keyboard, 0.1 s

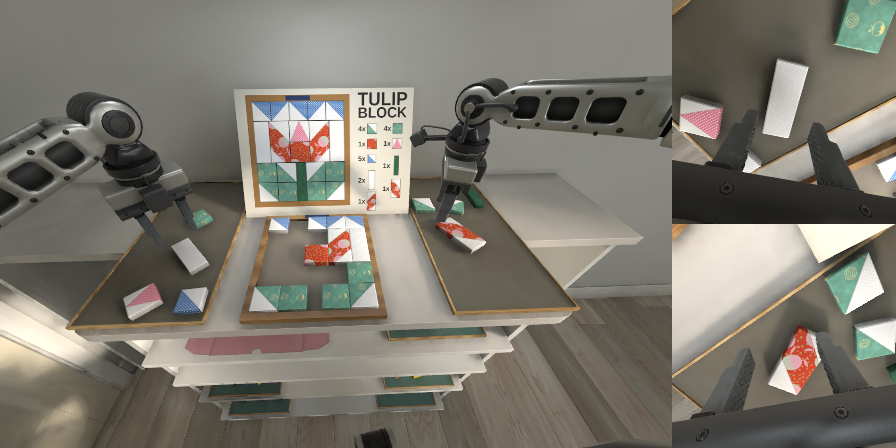R 231 323 413, 0 100 0, 33 0 94, 60. L -311 323 335, 0 100 0, 69 0 72, 49. Base. Head -11 42. Camera 410, 0 67 74, 100 0 0

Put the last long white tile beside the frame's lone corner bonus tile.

R> d15 f6 w18 L> a1 f6
